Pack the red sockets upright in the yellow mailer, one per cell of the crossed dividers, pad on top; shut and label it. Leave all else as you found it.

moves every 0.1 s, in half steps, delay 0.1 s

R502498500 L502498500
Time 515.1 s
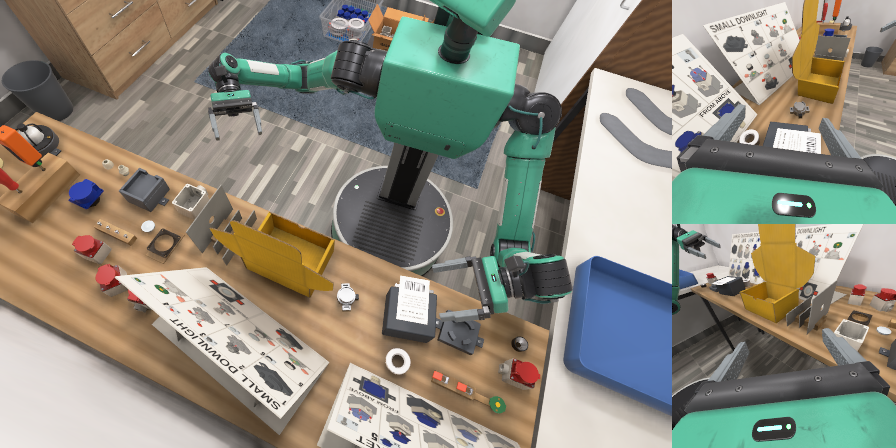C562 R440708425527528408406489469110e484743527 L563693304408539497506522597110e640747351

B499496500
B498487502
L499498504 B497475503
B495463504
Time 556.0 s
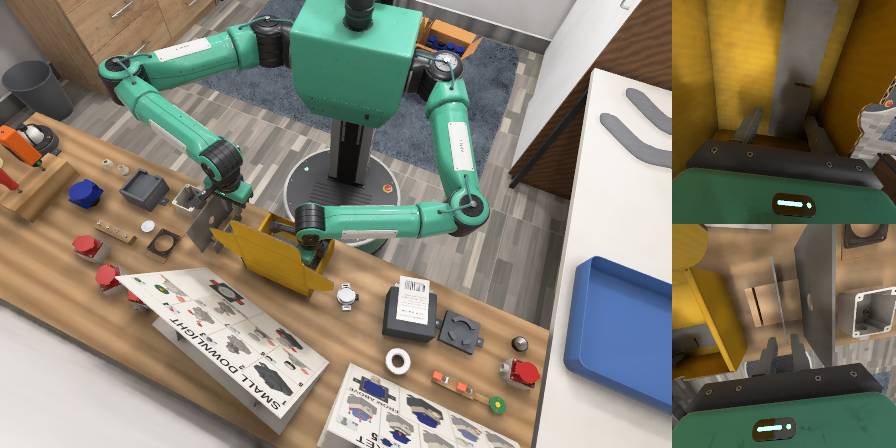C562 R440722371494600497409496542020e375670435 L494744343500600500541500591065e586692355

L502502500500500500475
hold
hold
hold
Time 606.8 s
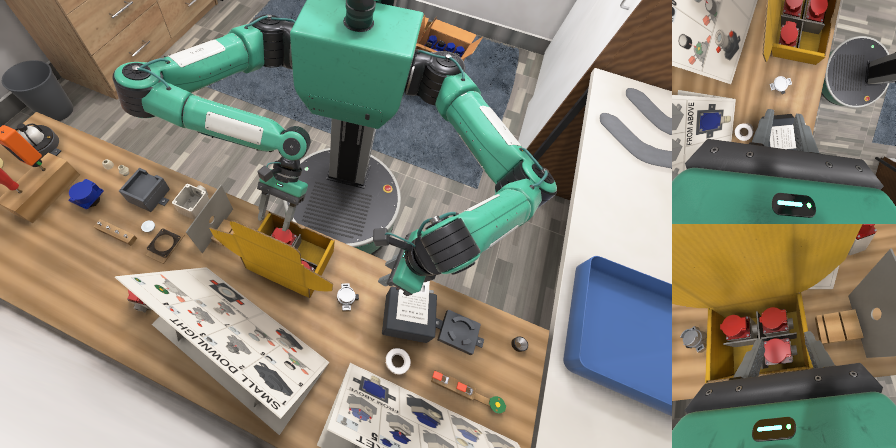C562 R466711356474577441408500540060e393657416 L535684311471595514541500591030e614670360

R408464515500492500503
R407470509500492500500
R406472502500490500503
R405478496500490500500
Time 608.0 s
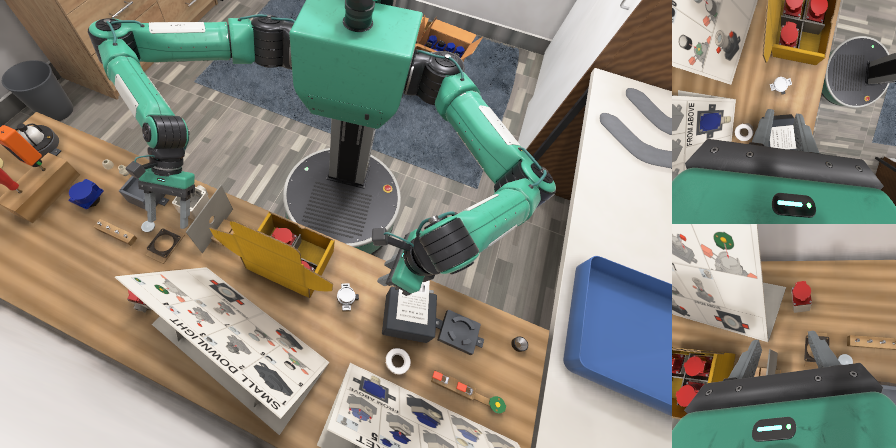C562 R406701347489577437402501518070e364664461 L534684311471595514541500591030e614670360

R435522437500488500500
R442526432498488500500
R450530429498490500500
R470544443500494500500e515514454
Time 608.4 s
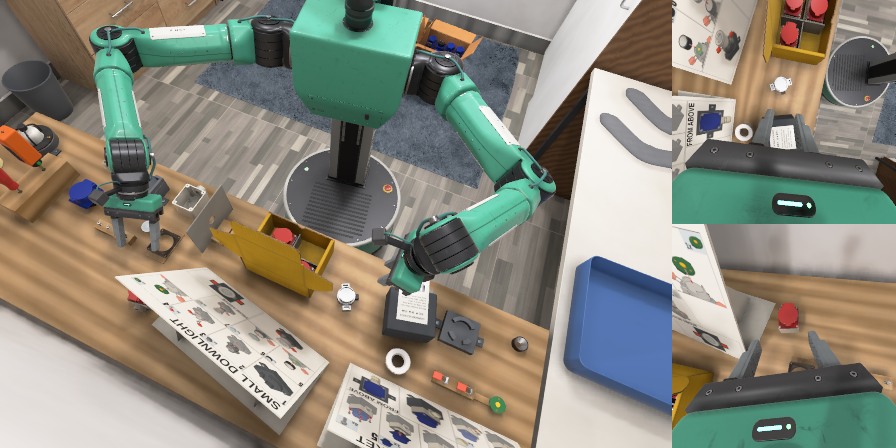C562 R390706332494577436400500510070e365666456 L534684311471595514541500591030e614670360

R489554463e514512460
R499536484
R503512496
hold
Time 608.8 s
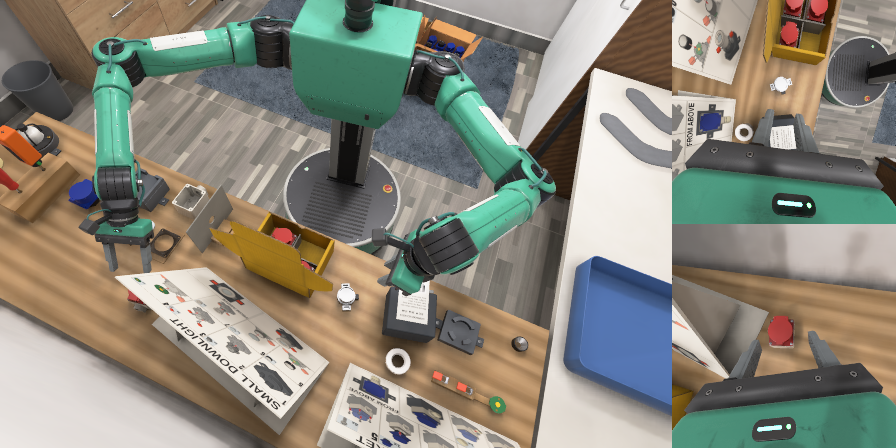C562 R385715323496577436400500507070e368669449 L534684311471595514541500591030e614670360

R504496501498498500500
hold
hold
R502498502
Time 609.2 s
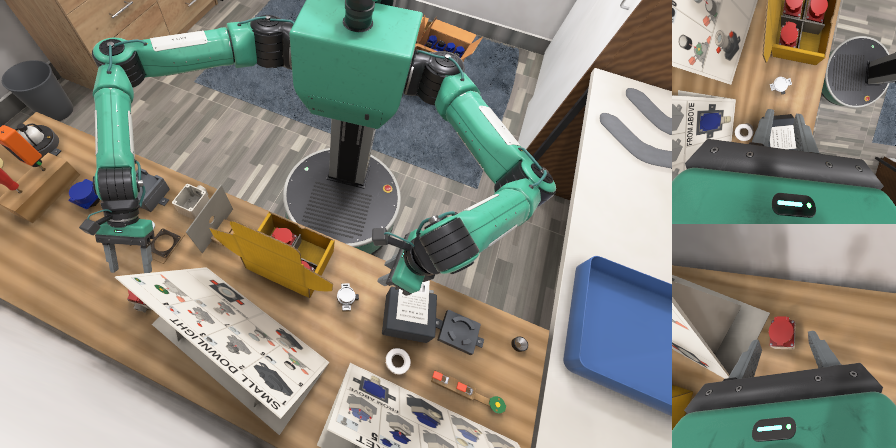C562 R386715323497576435400501506070e368669449 L534684311471595514541500591030e614670360

hold
R504498503
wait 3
R509514487500502502500
R513530474502504502497
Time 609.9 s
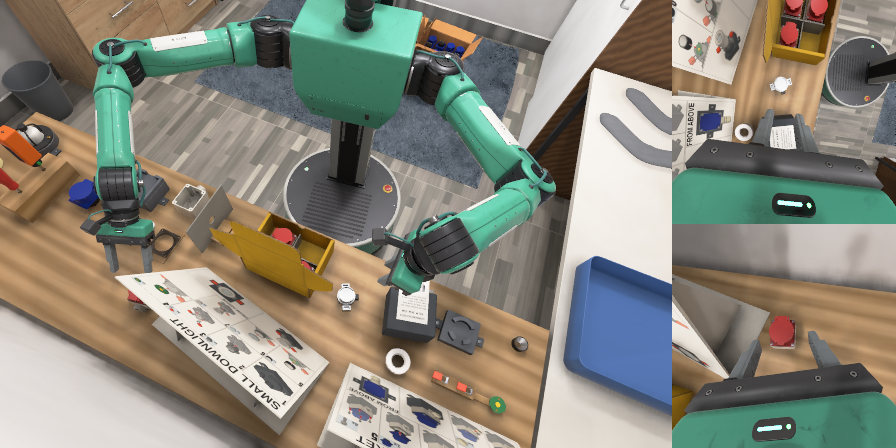C562 R386715323497576436400501506070e368669449 L534684311471595514541500591030e614670360

R510540471
R503538476
R499534482
R499526485
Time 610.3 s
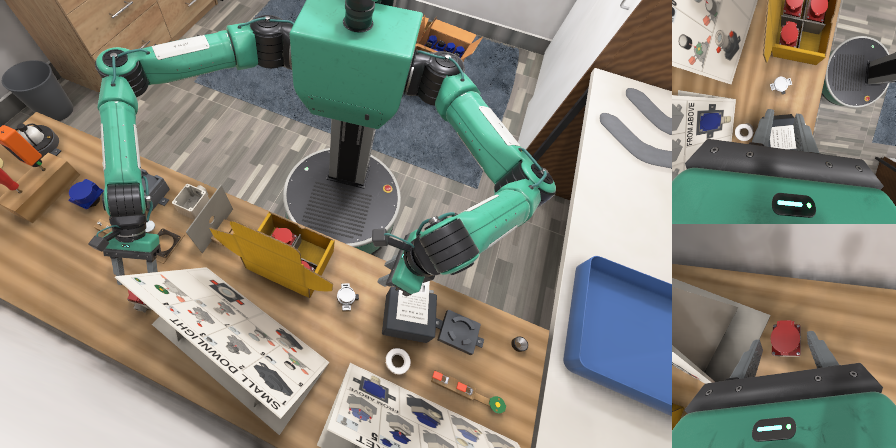C562 R387724317495577436400500508067e370672443 L534684311471595514541500591030e614670360

R500514492
hold
hold
R502496502500500500460
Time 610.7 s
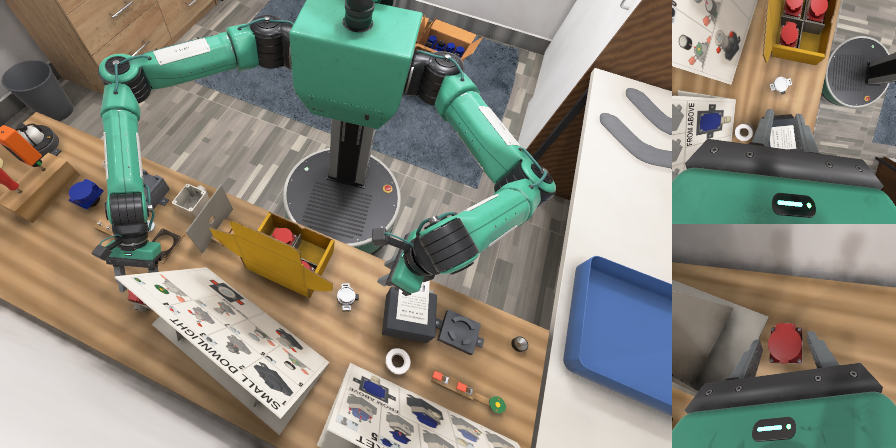C562 R387728314495577436400500508067e372674440 L534684311471595514541500591030e614670360

R502496502500500500460
R502496500498500500460
R500496500498500500490
R502498502500500500490
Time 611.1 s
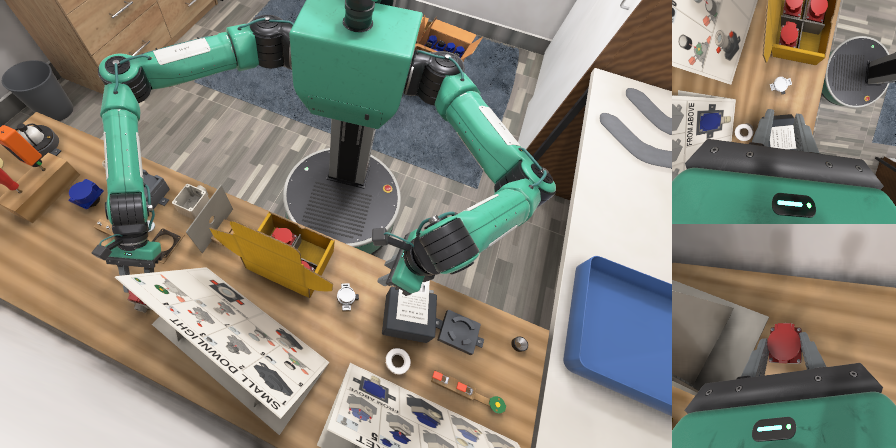C562 R387727314495577436400500508045e372674440 L534684311471595514541500591030e614670360

R502498502500500500490
hold
hold
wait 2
R502464502
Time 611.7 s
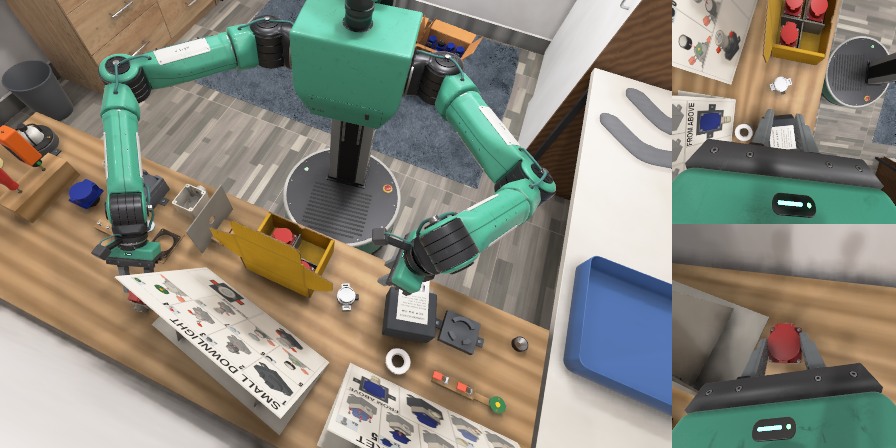C562 R387727314495577436400500508045e371674440 L534684311471595514541500591030e614670360

R502430502
R502406502e505460495
R502402509e502462500
R509406530500494502500e492472523
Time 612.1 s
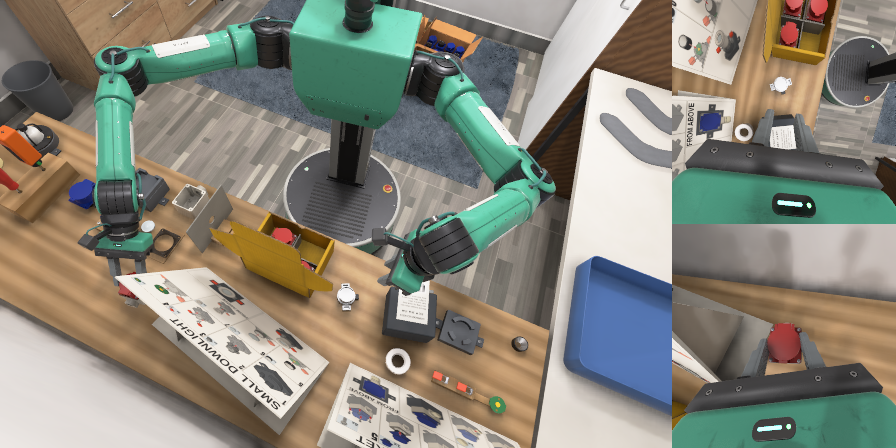C562 R387713315495577436400500508045e371669441 L534684311471595514541500591030e614671360

R514422556500488500500e484474540
R516438576500486500500
R524448586500482500500
R534456590500478498500
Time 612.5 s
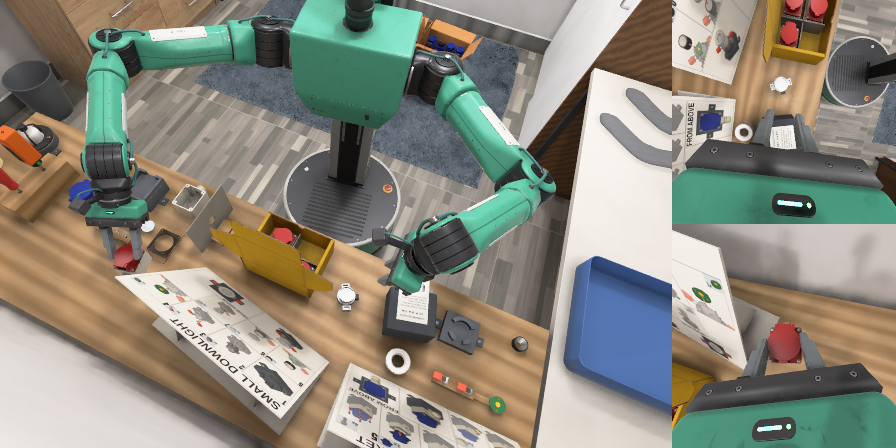C562 R390697328500576435400499499045e368663451 L534684311471595514541500591030e614670360

R542458589502476498500
R551462585502474500500
R562466579500472500500
R576474571500468498500
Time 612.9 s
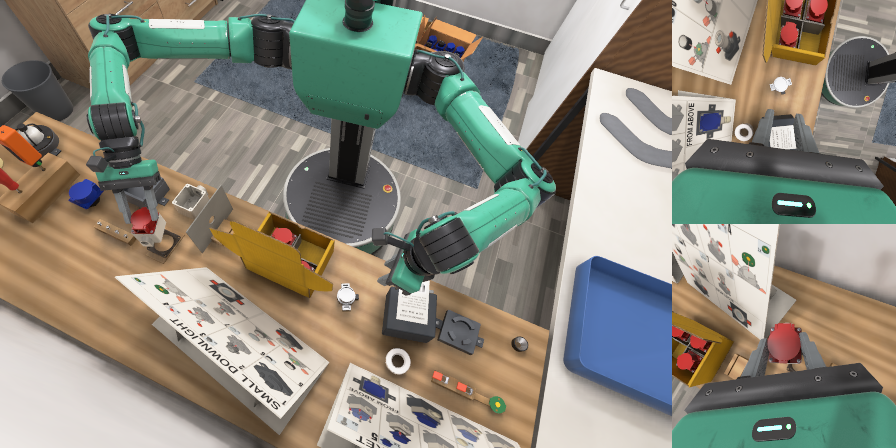C562 R400688346511577437402499481045e363664466 L534684311471595514541500591030e614670360

R586478563500466498500e498494520
R596486551502464498500
R603492538502464500500
R608502522500464500500
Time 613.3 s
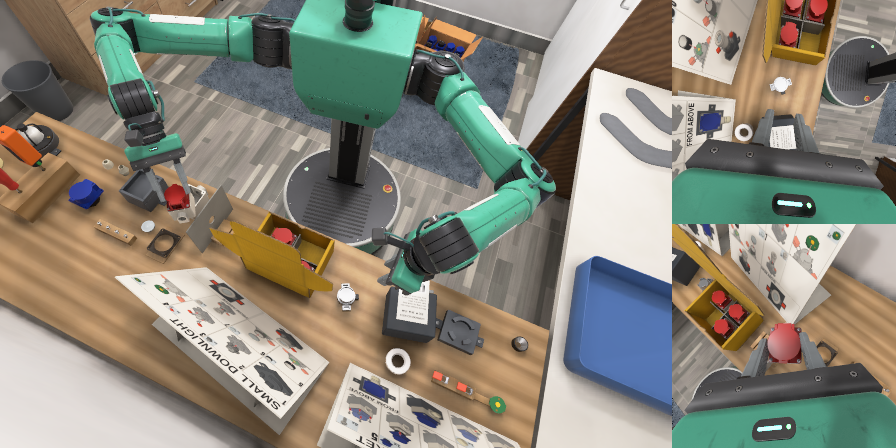C562 R419685359527577442410500457045e362663472 L534684312471595514541500591030e614670360

R610506513500464498500
R611510505500464498500e513490443
R608512498500466498500
R606514490500466500500
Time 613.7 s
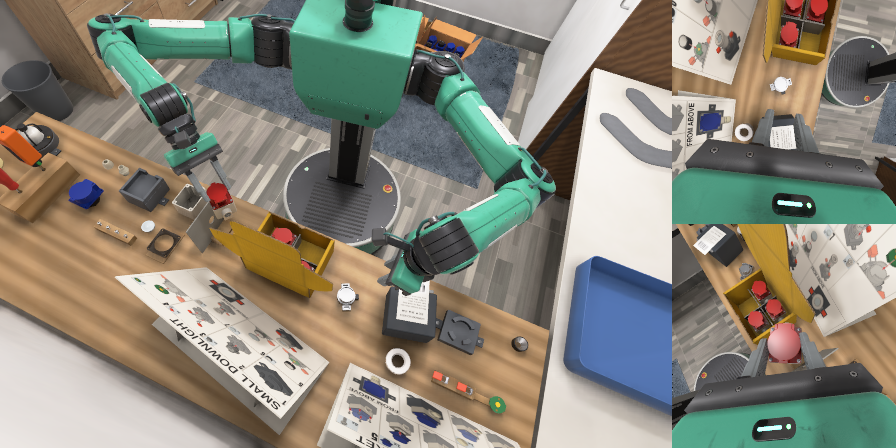C562 R442687361542577451424500434045e364662463 L534684311471595514541500591030e614670360

R605516485500466500500
R601518481500468498500
R598520476500468498500e541504410
R597524472498468500500e545508411
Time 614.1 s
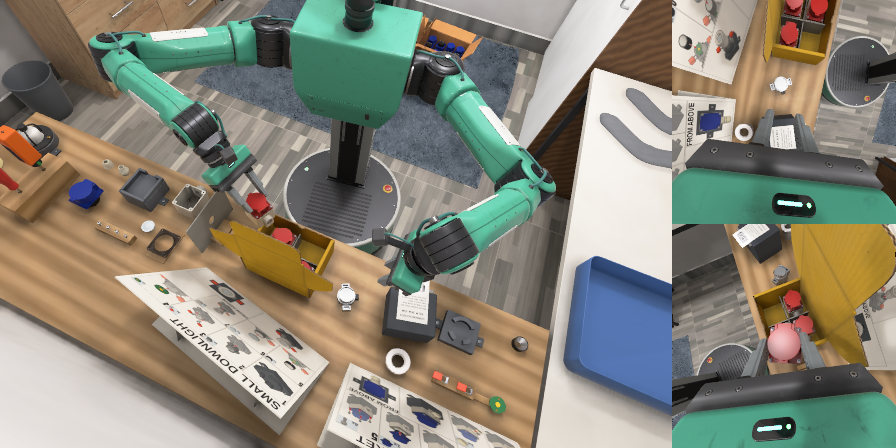C562 R464691357553577464443500418045e370662445 L534684311471595514541500591030e614670360

R595526469498468500500e552514410
R590528464500468498500e558520411
R582532463500470498500e563526414
R561542471498478500500e548530438
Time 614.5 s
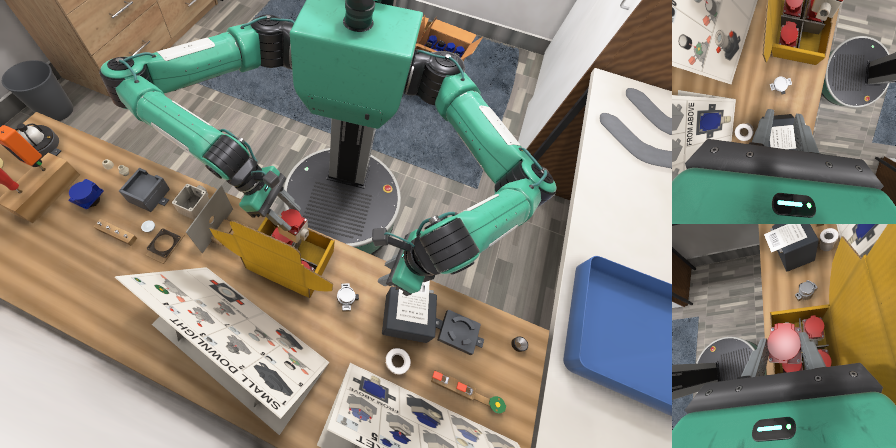C562 R485697349560577478465501406045e382664426 L534684311471595514541500591030e614670360

R536546482498486500500e529532463
R513530494e516522481
Re505506495
R499498504
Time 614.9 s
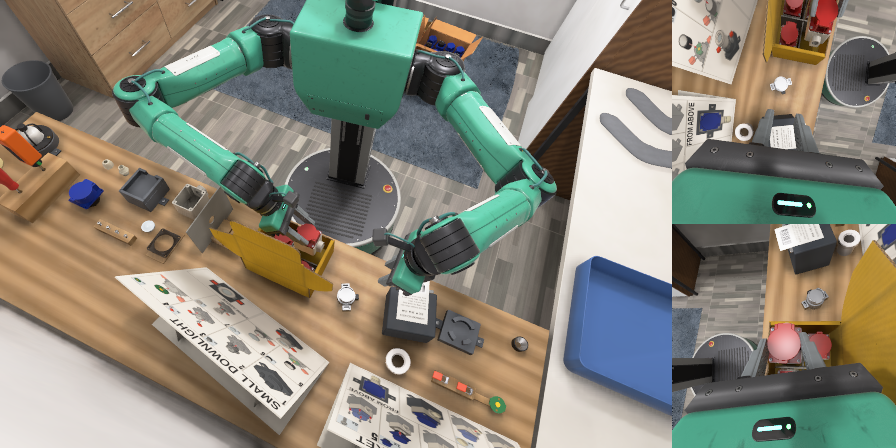C562 R492705346562577483474500403045e389669417 L534684311471595514541500591030e614670360

hold
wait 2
R498498502
R496498501
hold
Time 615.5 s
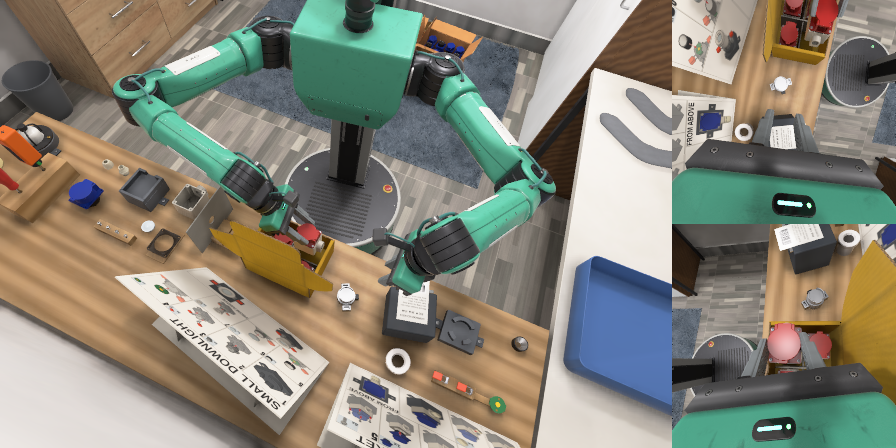C562 R492705346562577483474500404045e389669417 L534684311471595514541500591030e614671360

hold
R500498502500498500500
hold
R500512502
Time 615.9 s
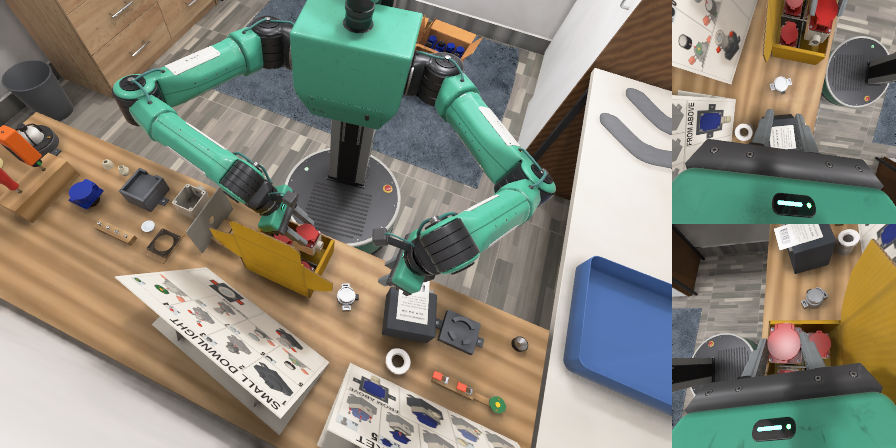C562 R492705346562577484474500403045e389669417 L534684311471595514541500591030e614671360

R501534504
R501554504498500498500
R499560504
R499560504
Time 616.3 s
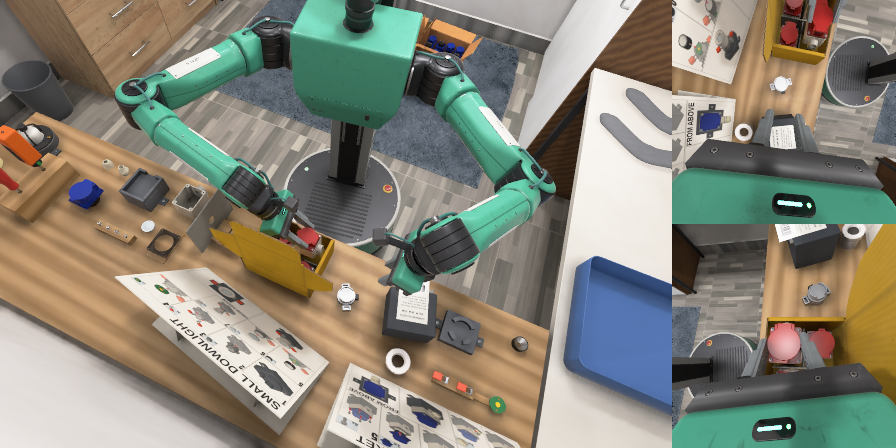C562 R492712346562576484475500403045e389673417 L534684311471595514541500591030e614671360

R499556504
R499548504
R500534502
R500520502
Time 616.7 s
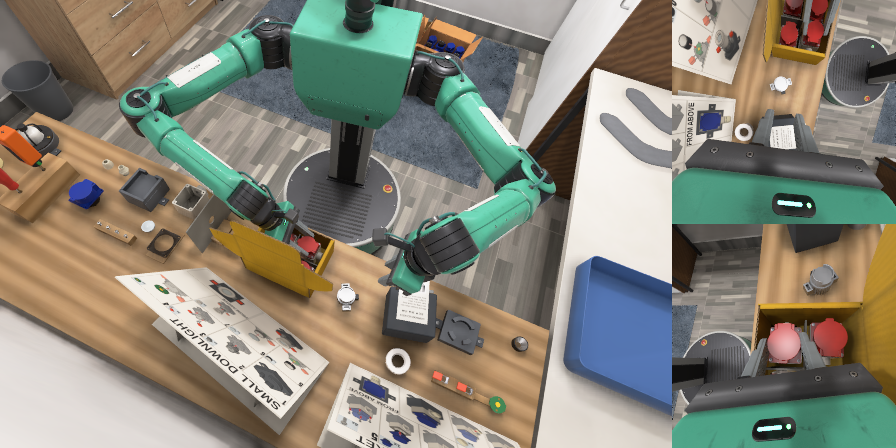C562 R492725346563576483475500403045e388680417 L534684311471595514541500591030e614671360

hold
R500506502502500500510
R500506502502500500508
hold
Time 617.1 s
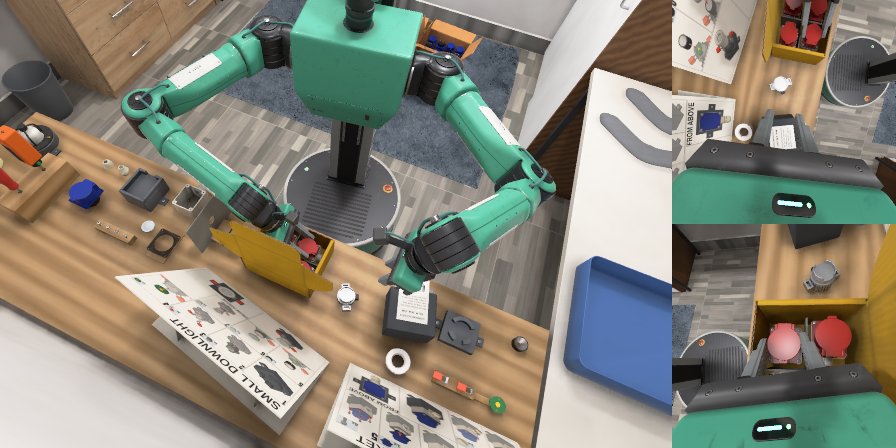C562 R492727346563576483475499403050e388681417 L535684312471595513541500591030e614671360

hold
hold
hold
hold
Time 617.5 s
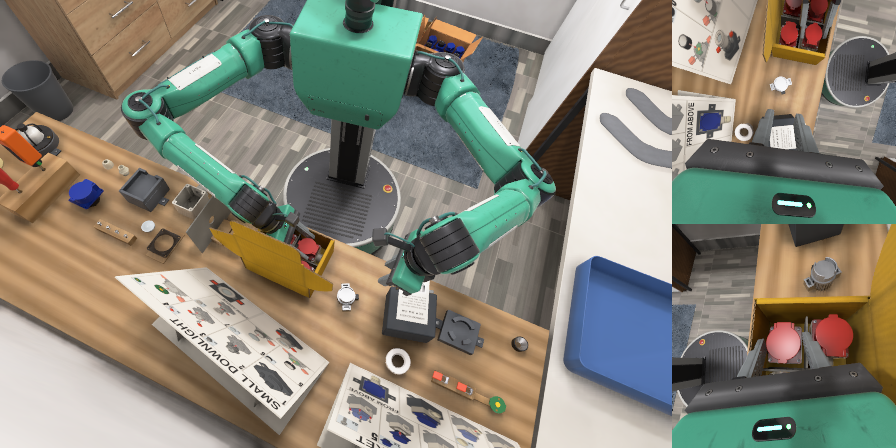C562 R492728346563576483475500403053e388681417 L534684311471595514541500591030e614671360

R500472502
R498444502500502500500
R491430504500508500500e497458506
R484432509500514500500
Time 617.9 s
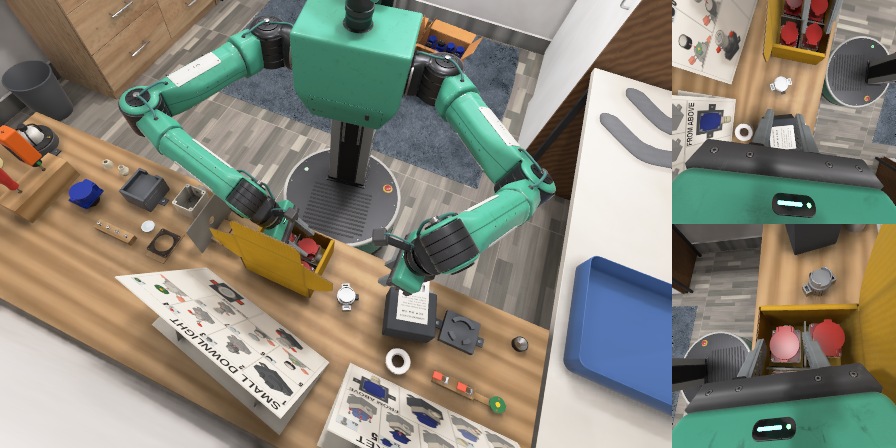C562 R491721346562576483473500404053e388679417 L534684311471595514541500591030e614671360

R475452516502522500500
R464474518502532500497
R458484518502536500500
R457486520502536498497
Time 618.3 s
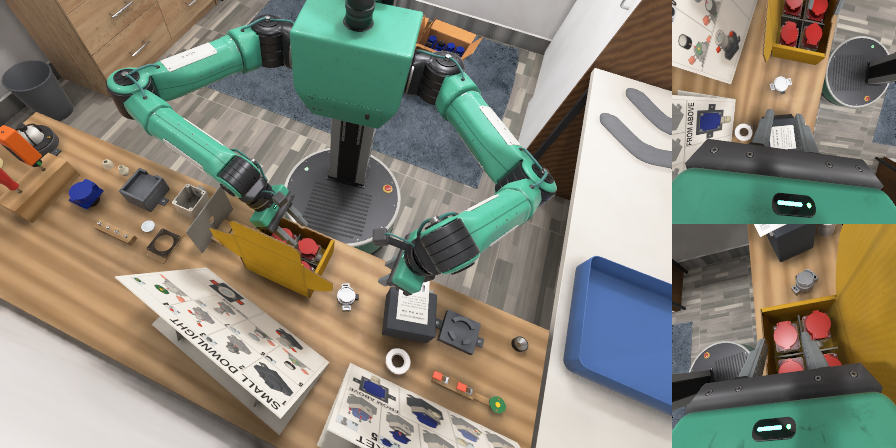C562 R485712349558577472455501411050e383670423 L534684311471595514541500591030e614670360

R457484520502536500500
R456484518502536500496
R456484518502534500500
R455486520502534500496e483478535
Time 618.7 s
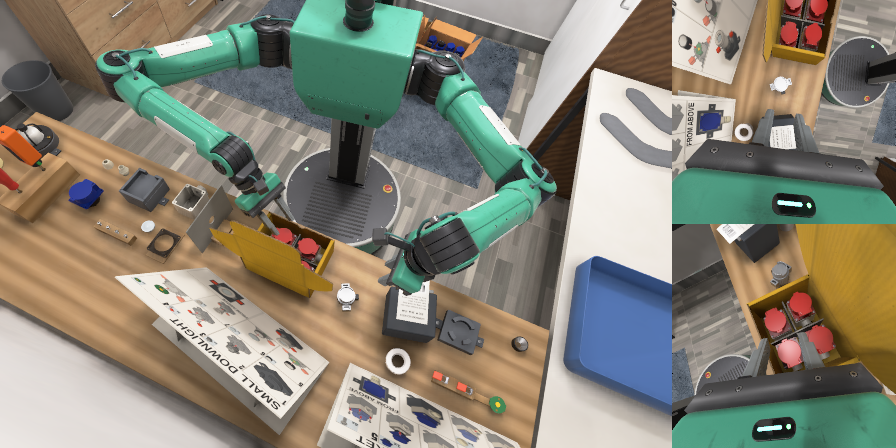C562 R475709353549577458432503426043e377665433 L534684311471595514541500591030e614670360

R455486520502536500500e483478535
R454486518502536500496e486486532
R454486518504536501500e486488530
R454486520504536501496e486490530
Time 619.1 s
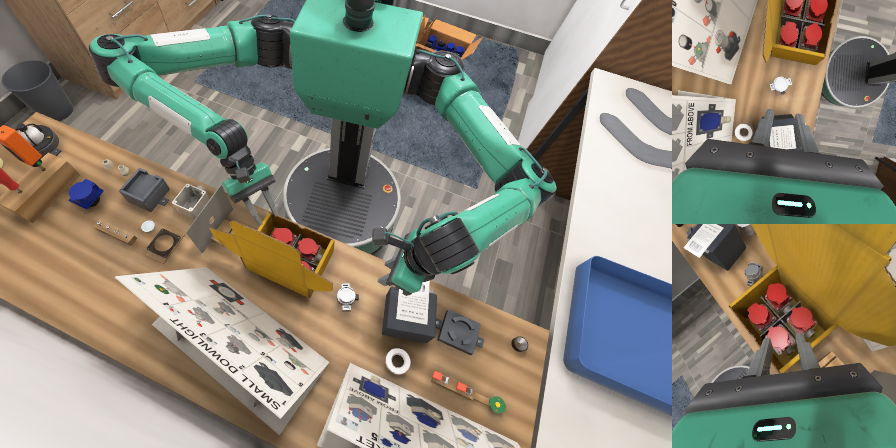C562 R465706356536578448415504447035e372661441 L534684311471595514541500591030e614670360

R454486520502536500500e489490528
R454486520502536500496
R453486522502536500500
R451484521502536500500
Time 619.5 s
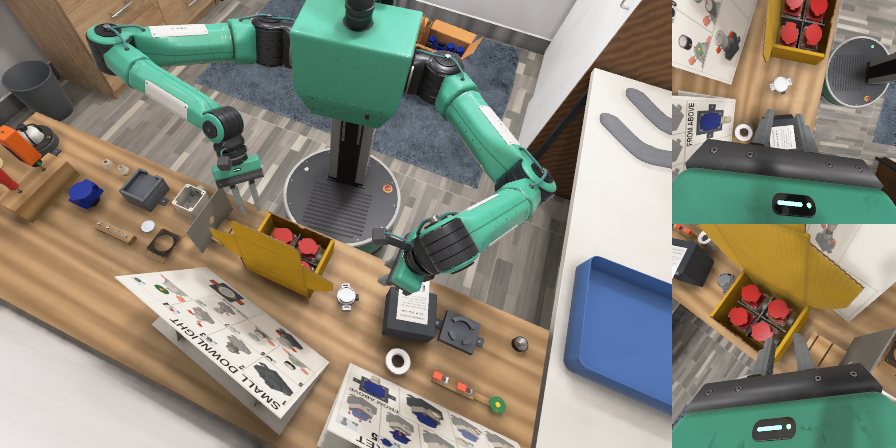C562 R455703360522579442404506472027e370658448 L534684311471595514541500591030e614670360

R451484521504534501500
R452486519504534501500
R454486520502536500500
R453486522502536500500e497488518
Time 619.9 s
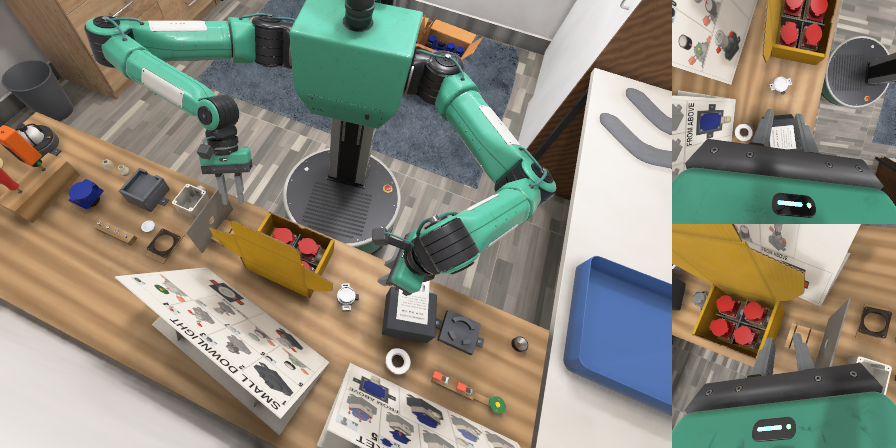C562 R444700364506580440400507499027e368657454 L534684311471595514541500591030e614670360

R453484524502536500500e499486516
R453484524502536500500e499490514
R455484524504536501500
R457488522504534501500
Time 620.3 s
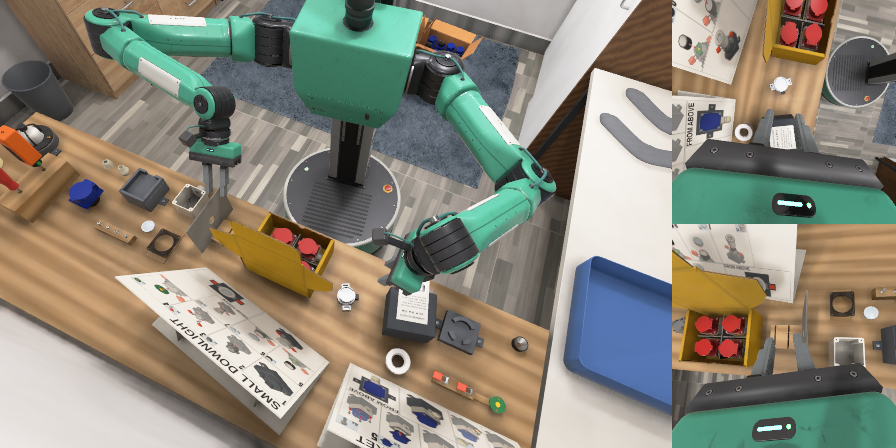C562 R433698369490581442404507526027e366655459 L534684311471595514541500591030e614670360

R467514512502524502500
R479540502500514502500
R490534498
hold
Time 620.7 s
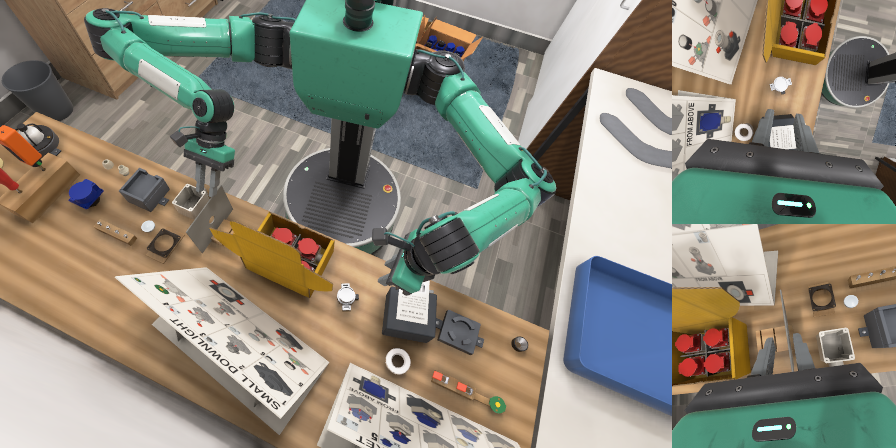C562 R427702371481582445409506541027e366657460 L534684311471595514541500591030e614670360

hold
hold
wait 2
R502498500
hold
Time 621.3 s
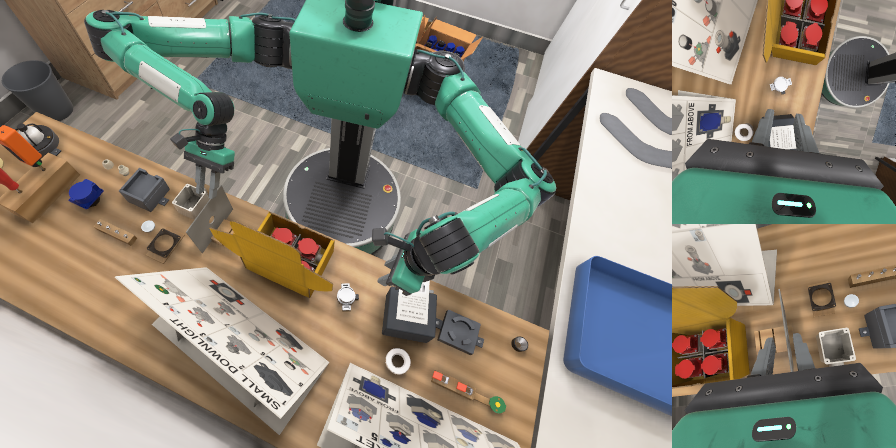C562 R426703370481581445409506541027e366657460 L534684311471595514541500591030e614670360

hold
R502498502
hold
R500500502500500498500
R495512495499500496500
R490526488497500493500
R489534484
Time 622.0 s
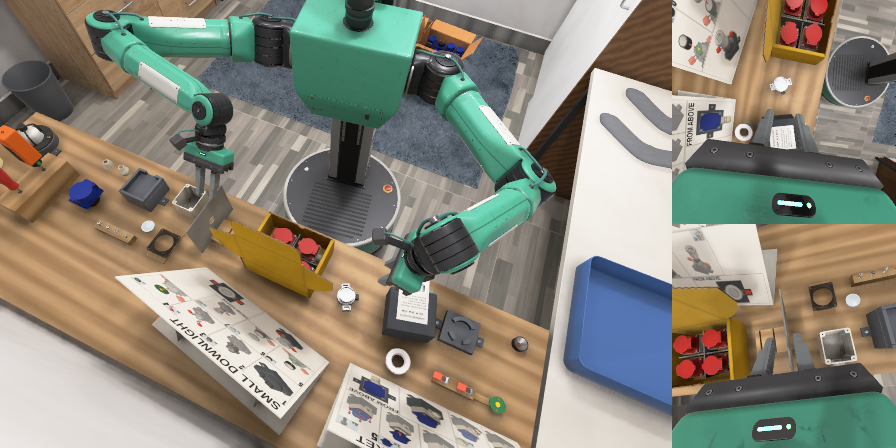C562 R426704370482582445409508541027e365658460 L534684311471595514541500591030e614670360

R492534480498500498500e502510488
R496528481
R498520487
R499510494
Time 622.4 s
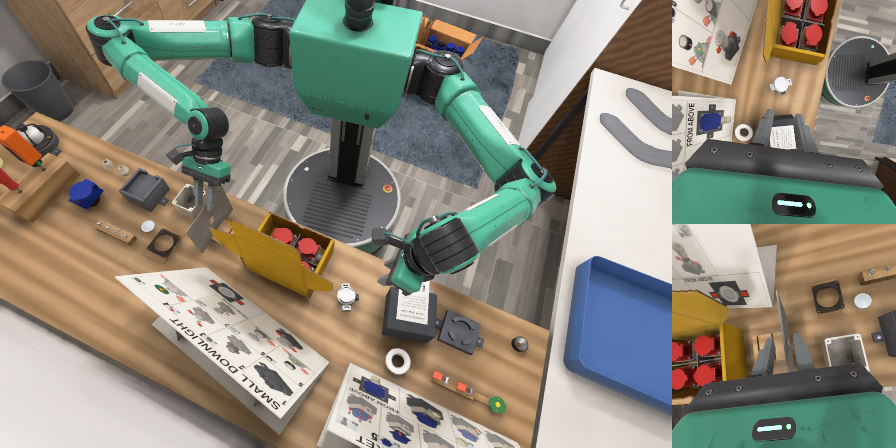C562 R424711365484582445409510541027e365661459 L534684311471595514541500591030e614670360

hold
hold
R502498502500500500473
hold
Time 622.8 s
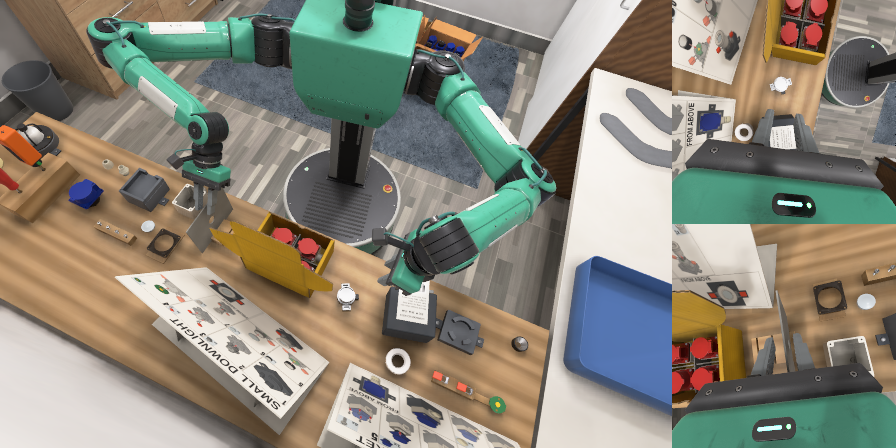C562 R424713364484582444409510541027e365662459 L534684311471595514541500591030e614670360

hold
hold
R502498502
hold
hold
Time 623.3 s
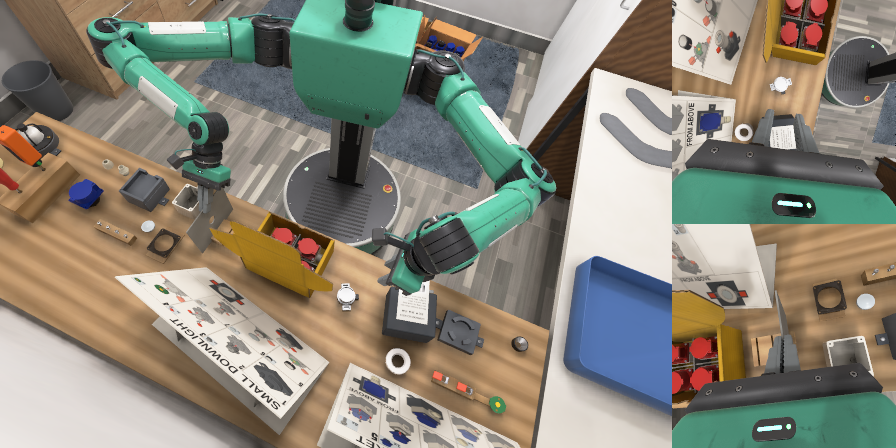C562 R424713364484582445409510541002e365662458 L534684311471595514541500591030e614670360

R502478502
R504456503
R512446514500498502500
R523448527499494504500
